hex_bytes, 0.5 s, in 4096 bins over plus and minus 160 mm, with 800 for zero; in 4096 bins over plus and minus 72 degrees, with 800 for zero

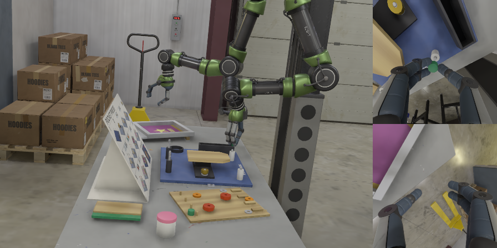R -131 446 2264, -47 86 19, -80 -51 31, 52, tips 0 -35 145, 12 34 146, -12 34 147. L 239 490 1722, 0 100 -1, 60 0 80, 11, tips 0 13 145, 12 -15 147, -12 -15 146. Base. Camera 587, 2 24 97, 100 -8 0

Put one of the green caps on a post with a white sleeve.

80480280280080080095780080080080080080080080080081480982A803814801FFF80080D80D800800800800800800800800800
